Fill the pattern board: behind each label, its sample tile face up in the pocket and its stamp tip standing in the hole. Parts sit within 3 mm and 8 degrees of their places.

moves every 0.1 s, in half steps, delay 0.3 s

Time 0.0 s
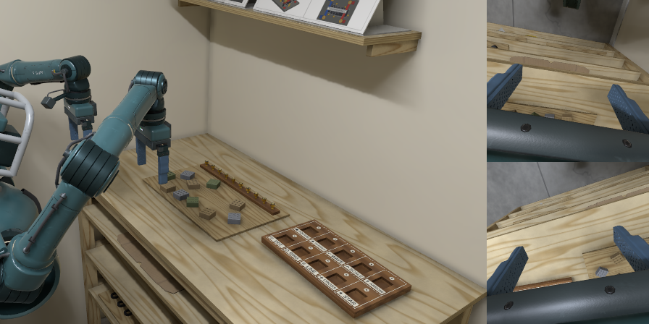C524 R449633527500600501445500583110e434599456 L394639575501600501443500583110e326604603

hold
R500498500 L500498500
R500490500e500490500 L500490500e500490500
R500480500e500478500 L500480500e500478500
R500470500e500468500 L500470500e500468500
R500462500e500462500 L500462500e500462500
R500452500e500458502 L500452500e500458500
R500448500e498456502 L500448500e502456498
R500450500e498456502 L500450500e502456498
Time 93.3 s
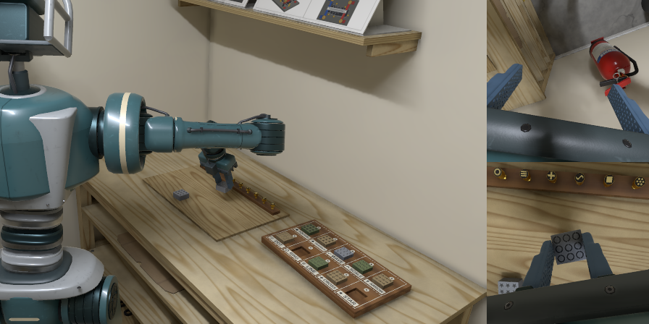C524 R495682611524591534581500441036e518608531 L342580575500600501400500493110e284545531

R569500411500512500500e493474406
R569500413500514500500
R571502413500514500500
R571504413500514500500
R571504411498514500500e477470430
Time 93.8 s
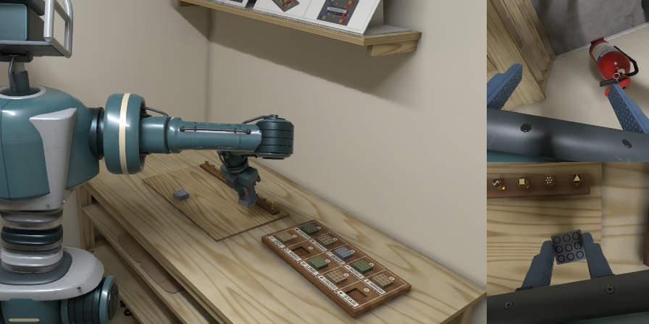C524 R513682588528591530573500432036e519600506 L342580575500600501400500493110e284545531

R569506411498514500500e475474434
R569508413500512500500e473476440
R567512415500512500500
R563512421500512500500
R553516433500510500500
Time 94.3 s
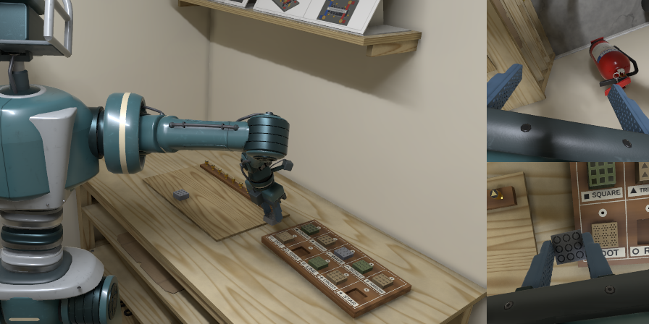C524 R532683565531591526564500423036e514592487 L342580575500600501400500493110e284545531

R543518447500508500500
R530520462500506500500
R518520478
R508514492
hold
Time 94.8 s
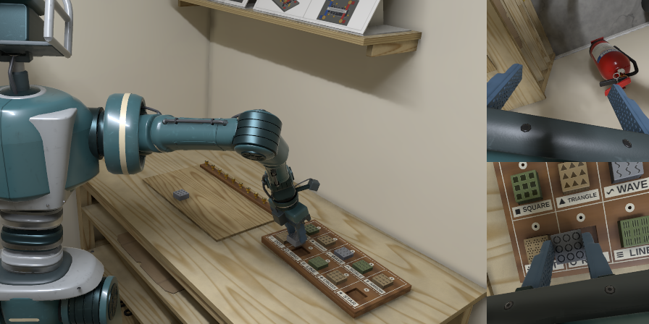C524 R546687546533591523557500418036e509587479 L342580575500600501400500493110e284545531

hold
R498498500
hold
R500502498
R500504498
R500506500
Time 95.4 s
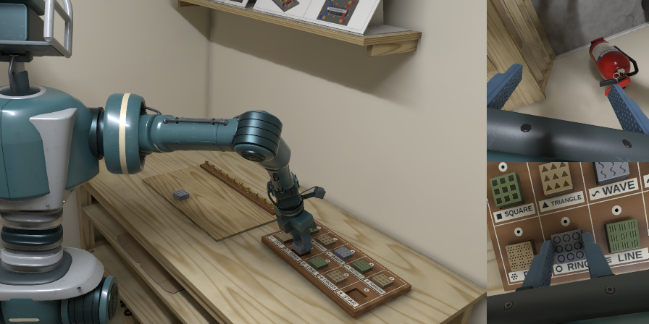C524 R549689543534591523556500417036e509588479 L342580575500600501400500493110e284545531

hold
R500506500
R500510500
R500512500
R500510500
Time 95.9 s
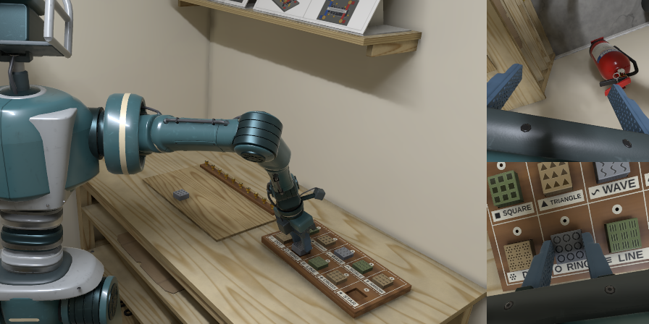C524 R549690542534591523556500417036e509588479 L342580575500600501400500493110e284545531

hold
hold
hold
R500500500500500500511
hold
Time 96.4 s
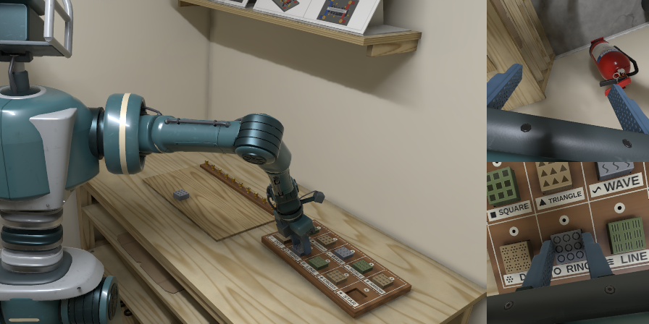C524 R549692542534591523556500417036e510590480 L342580575500600501400500493110e284545531

hold
hold
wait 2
R500486500
R496472502
R482464514
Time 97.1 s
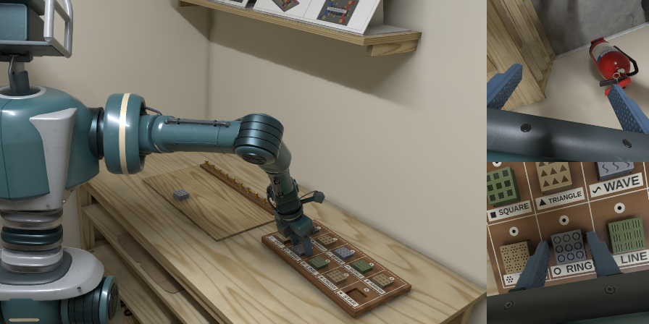C524 R549692542534591523556500417047e510590480 L342580575500600501400500493110e284545531

R464464530
R443470547500498500500
R429476561500496500503
R419484571500494500500
R417488573
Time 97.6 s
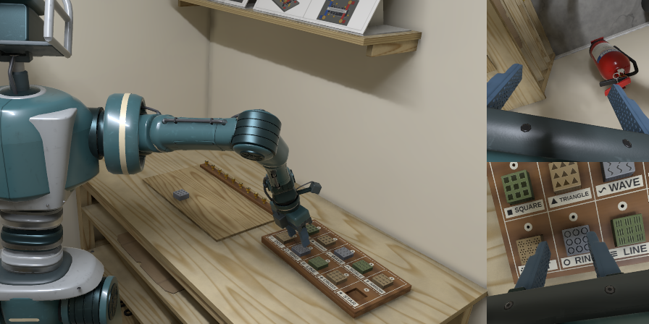C524 R545686545534591523556500417047e508587478 L342580575500600501400500493110e284545531

R415492573500496500500
R415494571500496500500
R415496573500494500500
R415498573
R415500573500496500500
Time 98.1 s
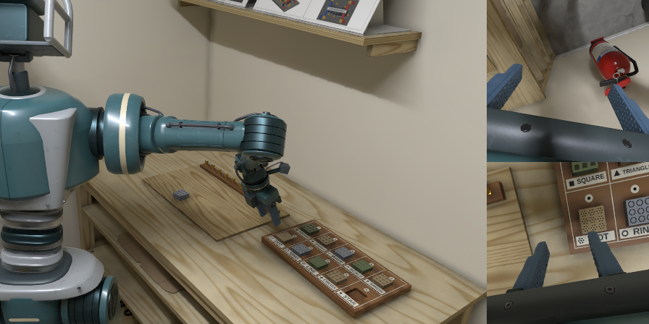C524 R525682563533591524559500419050e513592486 L342580575500600501400500493110e284545531

R415502573500496500500
R415504573500494500500
R415504573
R415506573500496500500
R415506573500496500500
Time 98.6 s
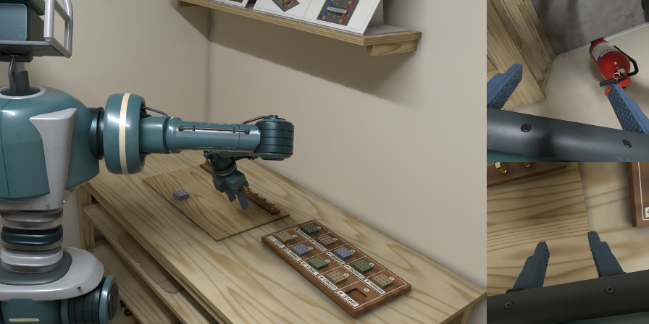C524 R502681582532591525562500421050e519601508 L342580575500600501400500493110e284545531

R415508573500494500500e471528614
R415510571
R419512569500496500500
R423516563500496500500
R435516555500496500500
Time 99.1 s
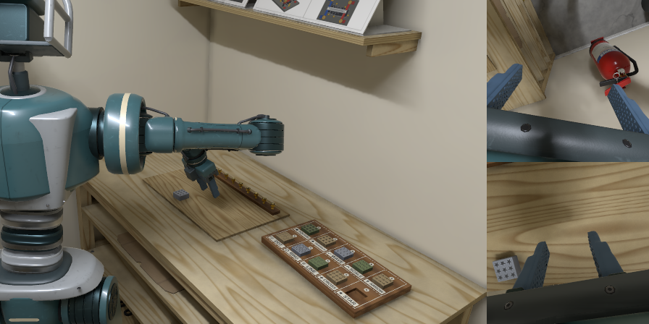C524 R480683601531591526565500424050e516610538 L342580575500600501400500493110e284545531

R447518543500496500500
R464518532
R476518520502498502500
R490512508
hold
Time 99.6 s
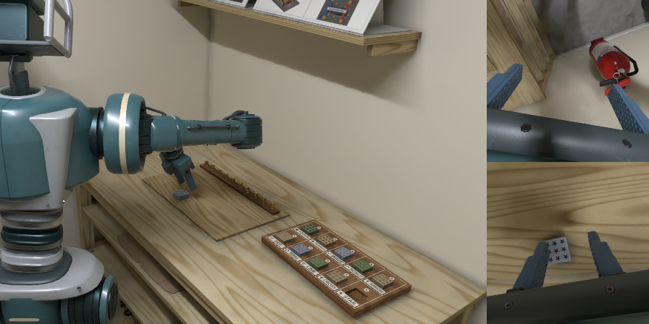C524 R462686617531591527567499426050e504616560 L342580576500600501400500493110e284545531

R500500500
hold
R500502500
R498512500
R496522498
R498526498
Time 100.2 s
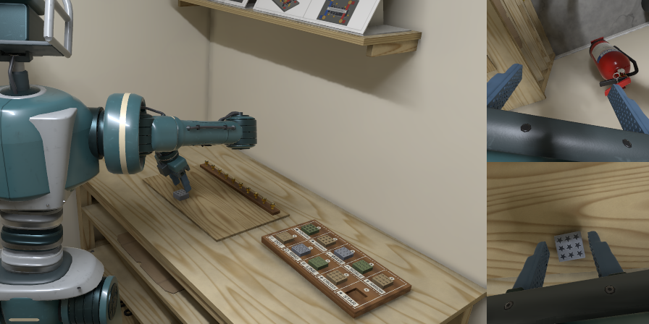C524 R458689619530591528568500427050e502618563 L342580575500600501400500493110e284545531

R500522498500500500469
R500514500
hold
R500504500
hold
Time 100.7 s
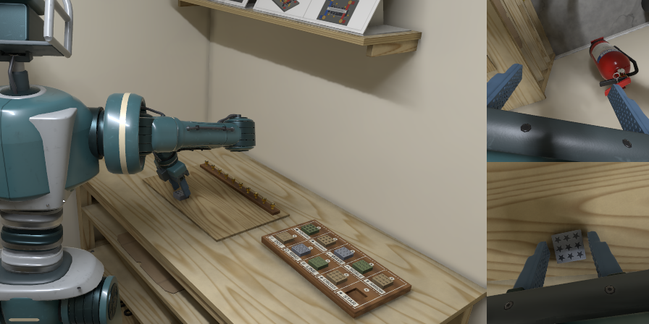C524 R458694619530591528568500427045e501620563 L342580576500600501400500493110e284545531

hold
R504490496
R510478490500504500500
R524470476500510500500
R541470458500518500500
R559472443500524500500
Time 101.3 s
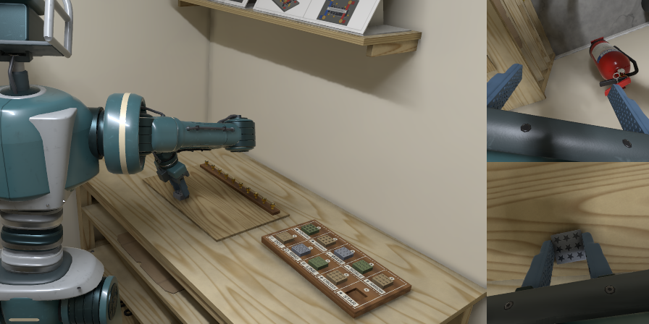C524 R458693619530591528568500427036e501620563 L342580576500600501400500493110e284545531

R569476431498528500500
R577480423498532500500
R579482419500534498500
R581486417500534498500
R581488417498534500500
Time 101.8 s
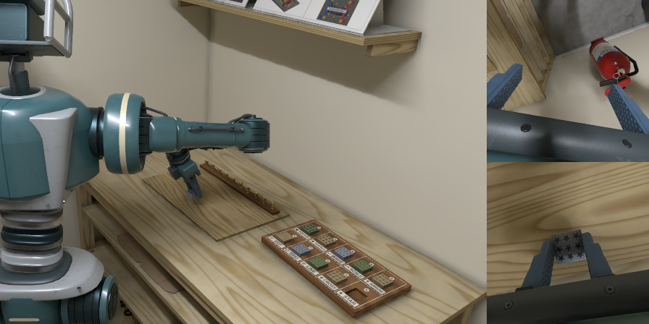C524 R472686605534592521552500415036e510616552 L342580576500600501400500493110e284545531

R581490419498534500500
R579492419500534500500
R579494419500534500500
R581494417498534500500e505470404
R581494417498534500500e495470406
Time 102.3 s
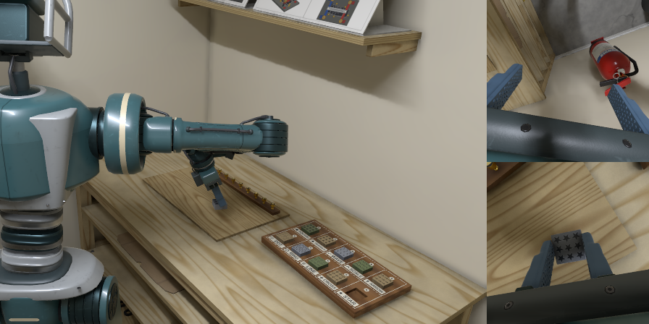C524 R493683584539591510524500403036e519608528 L342580575500600501400500493110e284545531

R581496419500534500500e489472410
R581496419500532498500
R579496419500532500500
R581498419500534500500
R581500419500534500500
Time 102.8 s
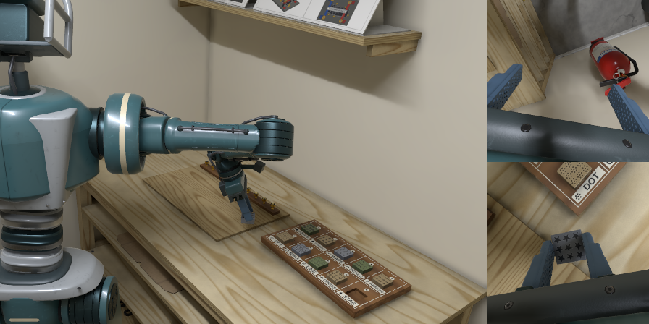C524 R514682562540591497494500400036e519599503 L342580575500600501400500493110e284545531

R581500419498534498500e479484448
R579500419498534498500e479488450
R579502419500534500500
R579504421500532500500
R581504419500532500500
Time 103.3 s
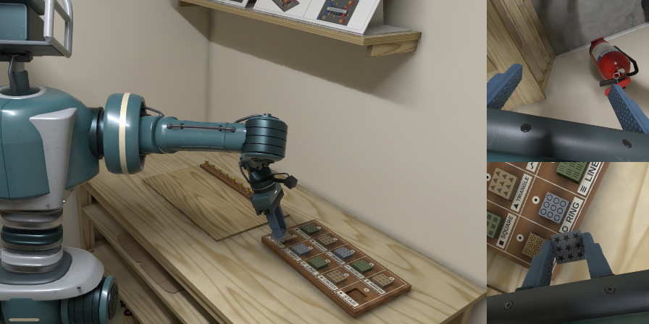C524 R535681541538591485464500407036e513592486 L342580575500600501400500493110e284545531

R579504419500532500500
R579506421500534498500e494510486
R577508423500532498500
R575512425500532500500
R571514429500530500500
